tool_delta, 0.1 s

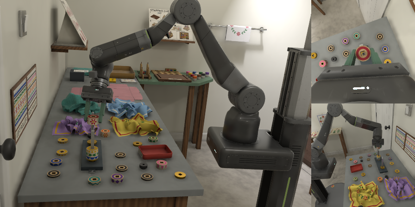R -199 405 1107, -4 84 -55, -100 0 7, 43. Base. Camera 592, 2 28 96, 100 -8 0

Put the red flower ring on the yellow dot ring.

R490500514500500500490 B500500500
